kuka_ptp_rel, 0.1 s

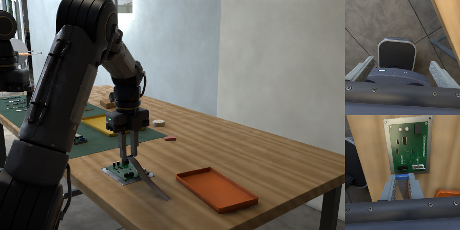R joints -6 24 -20 89 -13 64 -46, 481 -325 81, 0 0 -100, 63 -77 0, 24. L joints -57 29 -16 83 -7 82 44, 375 -44 203, 0 0 -100, 0 -100 0, 110. Torso joints 444. Camera -492 -456 449, 97 1 -26, 1 -100 1

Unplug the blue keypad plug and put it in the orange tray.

R: PTP_REL {A1 -0.55, A2 -1.20, A3 0.18, A4 -2.62, A5 -0.19, A6 3.88, A7 -0.24}
R: GRIP(0.0)
